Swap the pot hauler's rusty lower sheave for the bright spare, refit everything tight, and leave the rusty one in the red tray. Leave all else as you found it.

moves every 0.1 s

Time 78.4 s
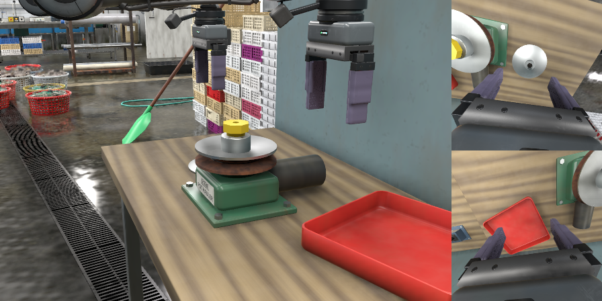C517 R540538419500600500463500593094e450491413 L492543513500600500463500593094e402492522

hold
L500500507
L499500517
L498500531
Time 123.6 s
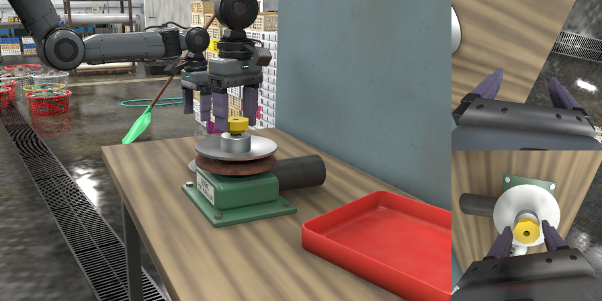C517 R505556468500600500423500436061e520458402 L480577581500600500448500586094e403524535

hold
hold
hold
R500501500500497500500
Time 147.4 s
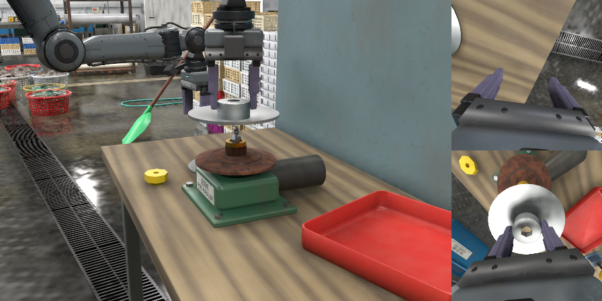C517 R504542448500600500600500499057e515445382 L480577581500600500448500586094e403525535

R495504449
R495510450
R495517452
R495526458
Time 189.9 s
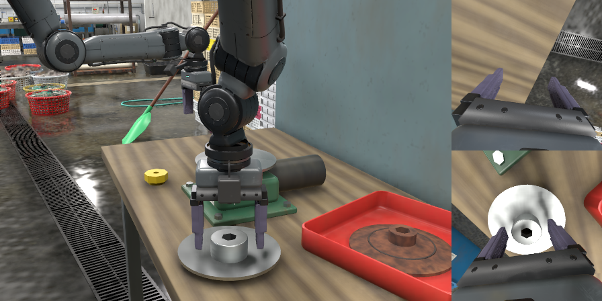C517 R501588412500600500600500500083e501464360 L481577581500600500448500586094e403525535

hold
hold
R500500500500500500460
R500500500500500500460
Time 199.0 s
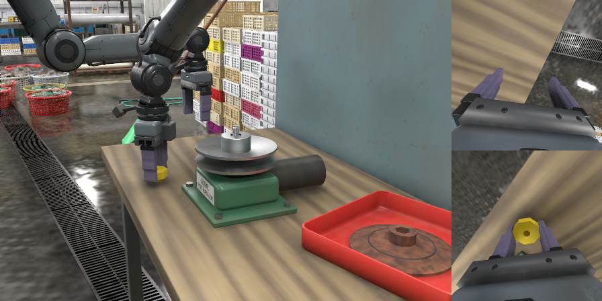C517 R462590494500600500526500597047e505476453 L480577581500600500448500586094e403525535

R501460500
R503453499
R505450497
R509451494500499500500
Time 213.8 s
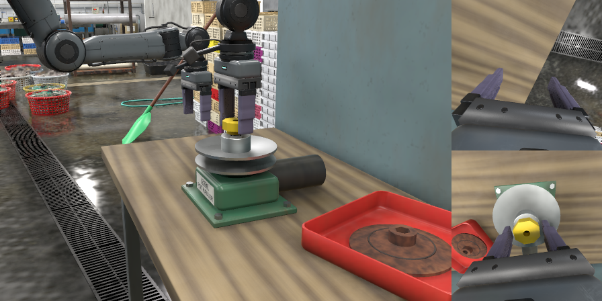C517 R505557468500600500453500589061e519463401 L480577581500600500448500586094e403525535

R500500500500484500500
R500500500500468500500
R500500500500456500500e502491503
R500500500500449500500
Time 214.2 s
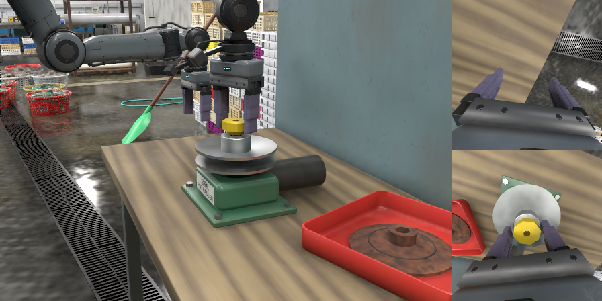C517 R505557468500600500420500561061e519461402 L480577581500600500448500586094e403525535

R500500500500447500500
R500500500500446500500
R500500500500445500500e502491502
R500500500500446500500
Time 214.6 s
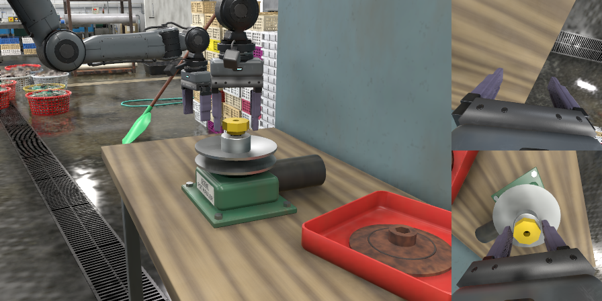C517 R505557468500600500402500483061e520458403 L480577581500600500448500586094e403525535

R500500500500446500500
R500500501501445500500e501492503
R500500500500445500500
R500500500500446500500
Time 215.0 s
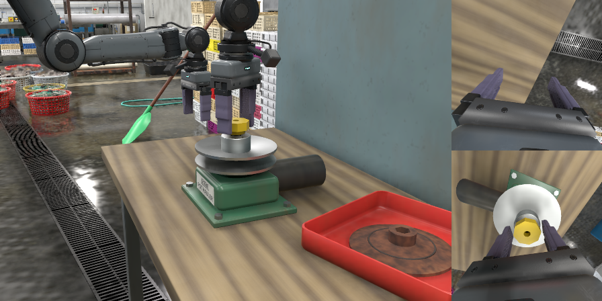C517 R505557468500600500447500415061e520454405 L480577581500600500448500586094e403525535

R500500500500446500500e501492504
R500500500500446500500
R500499500500446500500
R500500500500446500500e501490504
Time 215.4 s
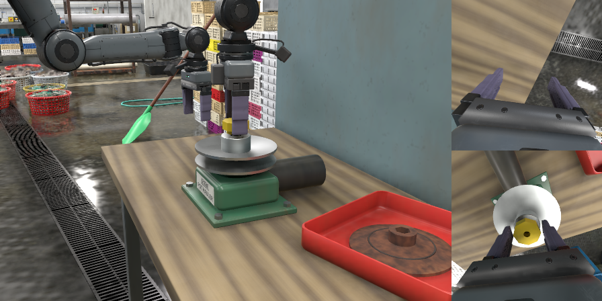C517 R505557468500600500526500403061e521451406 L481577581500600500448500586094e403525535

R500500500500445500500
R500500500500445500500
R500500500500446500500e501490506
R500500500500446500500
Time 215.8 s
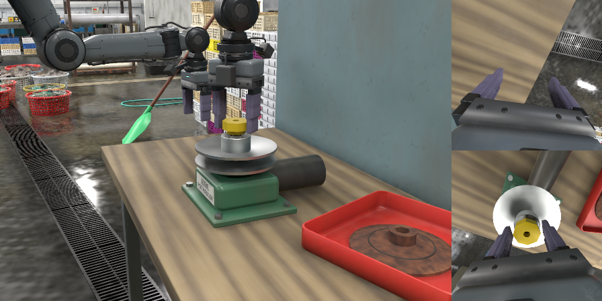C517 R505557468500600500589500454061e521447409 L480577581500600500448500586094e403524535

R500499501500445500500e500495502 Le500501500
R499500500500445501500
R500500499500446501500
R501500500500446500500e500503497
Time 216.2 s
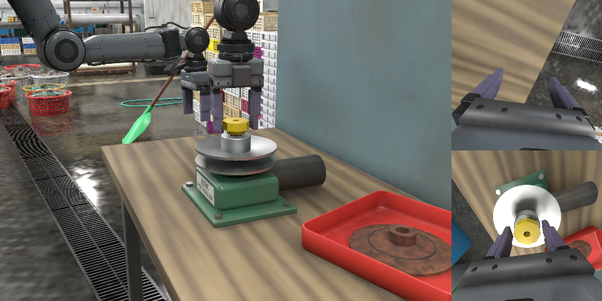C517 R505557468500600500594500535061e521444410 L480577581500600500448500586094e403524535

R500500500500446500500
R499500499500448500500
R501499501501456500500
R501500501500468500500
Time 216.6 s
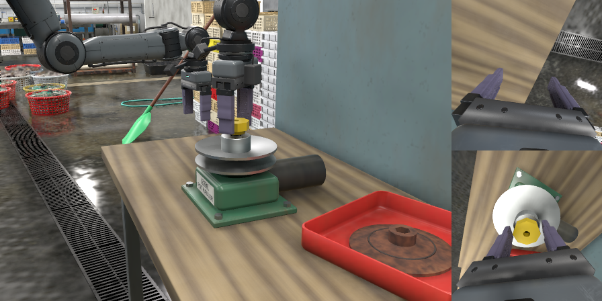C517 R505556468500600500544500590061e521444410 L480577581500600500448500586094e403526535

R500500500500483500500
hold
hold
R500500500500500500476
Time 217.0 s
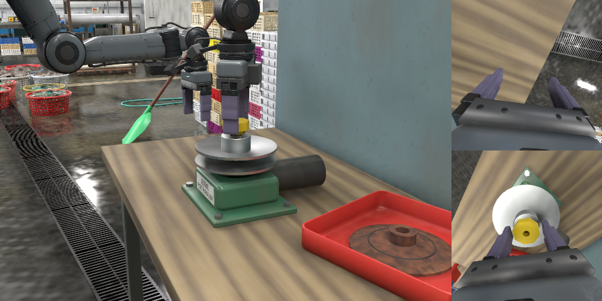C517 R505556468500600500530500596061e521443411 L481577581500600500448500586094e403526535

hold
hold
hold
hold
hold
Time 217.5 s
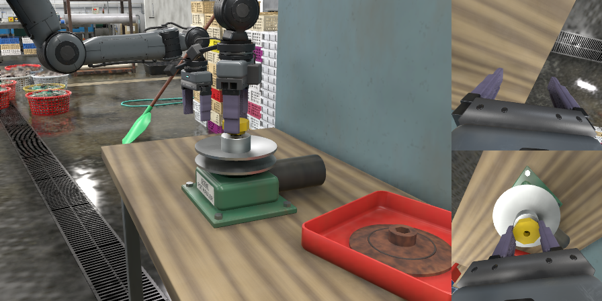C517 R505557468500600500529500596047e521443411 L480577581500600500448500586094e403526535

R500500500500503500500
R500500500500516500500
R500500500500531500500
R500500500500544500500
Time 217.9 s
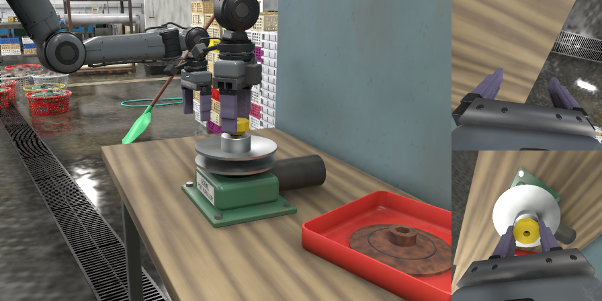C517 R505557468500600500552500586047e521445410 L480577581500600500448500586094e403526535

R500500501500551500500
R500500501500554500500e500508496
R500500501500554500500
R500500500500554500500
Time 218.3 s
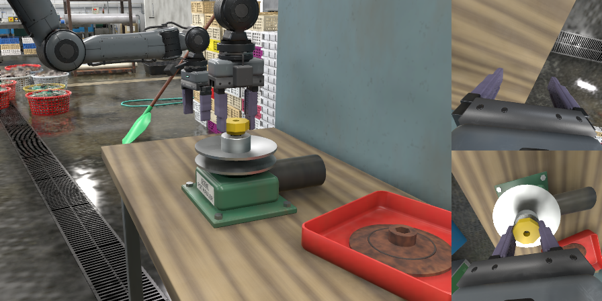C517 R505557468500600500597500523047e521449407 L481577581500600500448500586094e403524535

R500500500500554500500
R500500501500554500500e499508498
R500500501500554500500
R500500501500555500500
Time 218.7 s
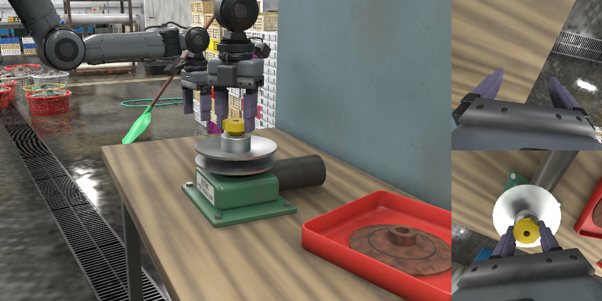C517 R505557468500600500583500444047e520453405 L481577581500600500448500586094e403524535

R500500500500555500500e499508497
R501500500500554500500
R501500500500554500500
R501500500500555500500e499506498
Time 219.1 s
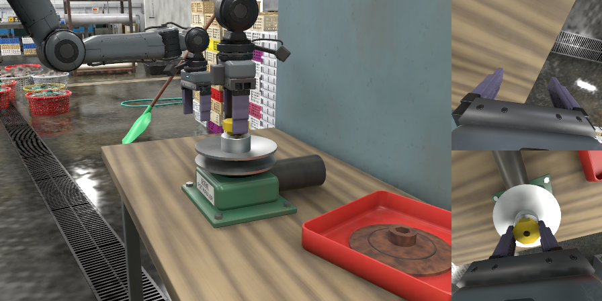C517 R505557468500600500514500401047e520457403 L480577581500600500448500586094e403525535

R501500500500554500500
R500500500500554500500
R501500500500555500500
R501500500500554500500e499505498
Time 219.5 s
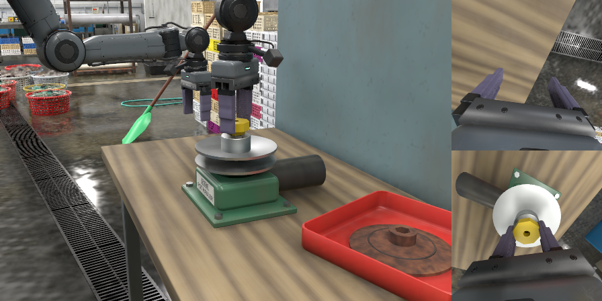C517 R505557468500600500437500423047e519460402 L480577581500600500448500586094e403525535

R501500500500554500500e501495501
R500500500500554500500
R500500500500555500500e499504500
R500500500500555500500e500501498
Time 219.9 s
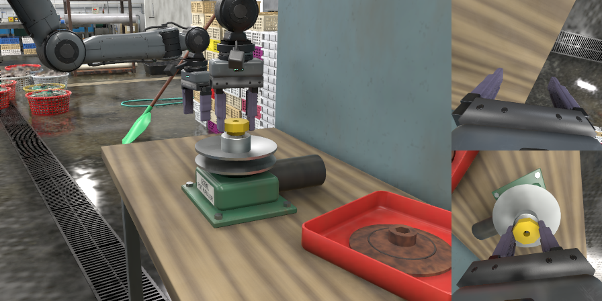C517 R505557468500600500400500494047e519460402 L481577581500600500448500586094e403525535

R500500500500554500500e501495502
R500500500500554500500
R500500500500553500500
R500500500500544500500e499504499
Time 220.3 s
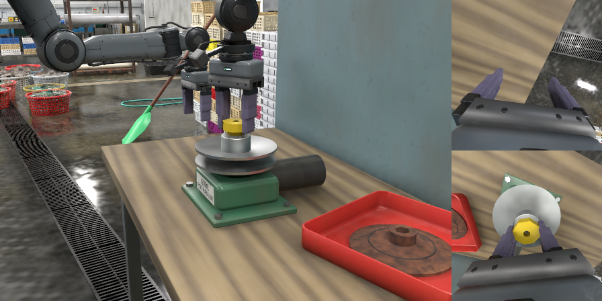C517 R505557468500600500428500569047e519461402 L480577581500600500448500586094e403525535

R500500500500531500500
R500500500500517500500
hold
hold
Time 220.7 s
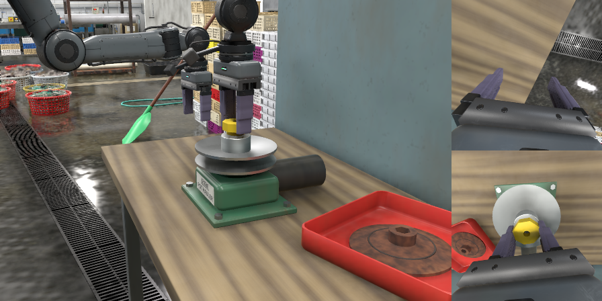C517 R505557468500600500451500587047e519461402 L480577581500600500448500586094e403525535

R500500500500500500514
hold
hold
hold
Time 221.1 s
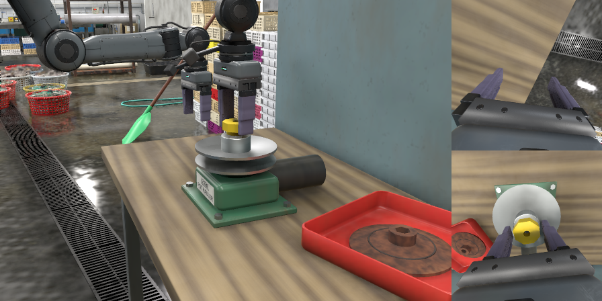C517 R505557468500600500451500587061e519461402 L480577581500600500448500586094e403525535

R500500500500497500500
R500500500500484500500
R500500500500469500500
R500500500500456500500e502492502
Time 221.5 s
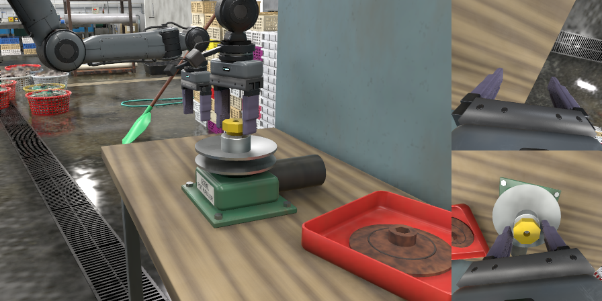C517 R505557468500600500425500567061e519461402 L480577581500600500448500586094e403525535

R500500500500449500500
R500500501500446500500
R500500500500446500500
R501500500500446500500e502490502
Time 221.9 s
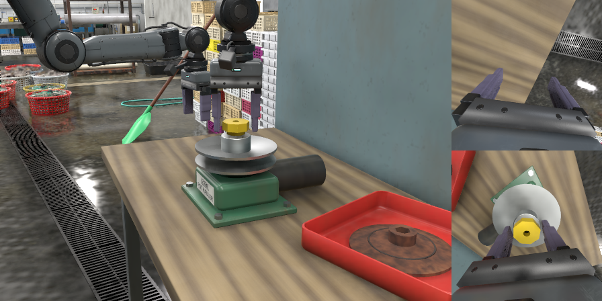C517 R505557468500600500400500491061e520458403 L480577581500600500448500586094e403525535

R500500500500446500500
R500499500500445500500
R500500500500445500500e501492505
R500500500500446500500
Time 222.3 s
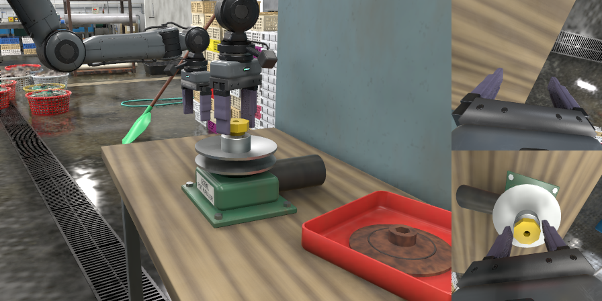C517 R505557468500600500440500420061e520454405 L480577581500600500448500586094e403525535

R500500500500446500500
R500500500500445500500e501491505
R500500500500445500500
R500500501501446500500e501488504
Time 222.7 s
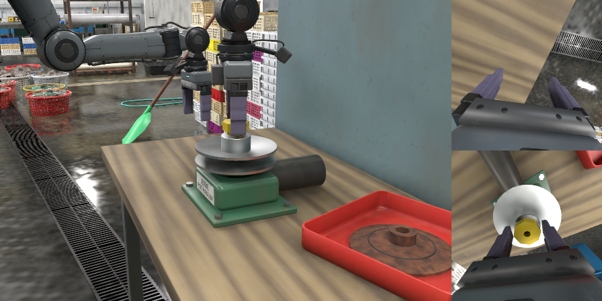C517 R505557468500600500518500402061e521450407 L481577581500600500448500586094e403524535

R500500500500446500500
R500499499500446500500
R500500500500446500500
R500500500500446500500
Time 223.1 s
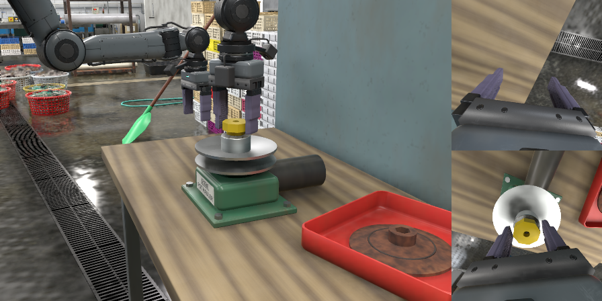C517 R505557468500600500585500447061e521446409 L480577581500600500448500586094e403525535

R500500500500445500500e500500501
R500500500500445500500
R500500500500446500500e500502498
R500499501500446500500
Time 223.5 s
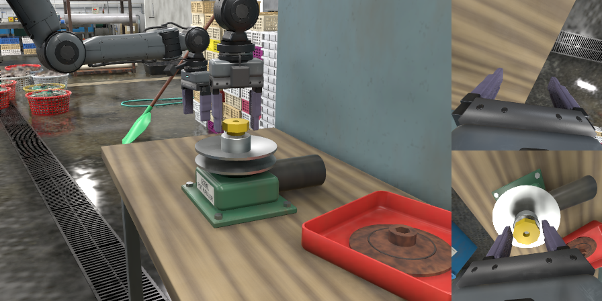C517 R505557468500600500596500527061e521446409 L480577581500600500448500586094e403525535

R500500499500446501500e500499500
R500500500500445500500e500502498 Le500496500
R500501500500447500500
R500501500500457500500
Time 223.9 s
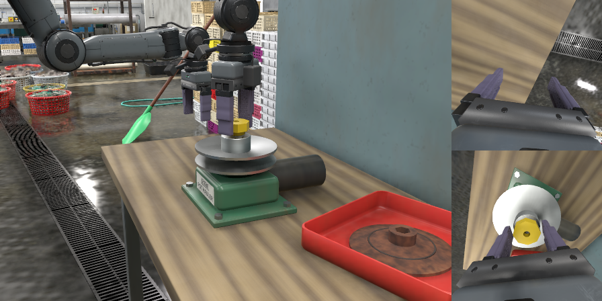C517 R505557468500600500548500588061e521446410 L480577581500600500449500586094e403525535

R501500500500468500500
R500499500500483500500
R499500500500495500500
hold
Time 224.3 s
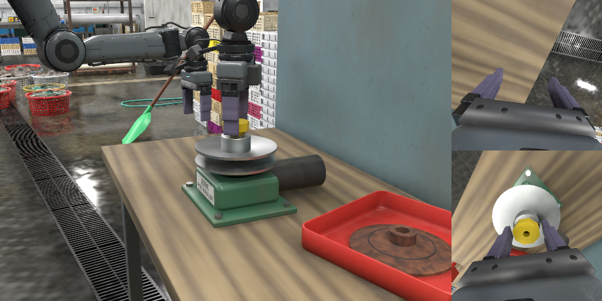C517 R505557468500600500527500596061e521444410 L480577581500600500448500586094e403525535

R500500500
R501500500500500500476
hold
hold
hold
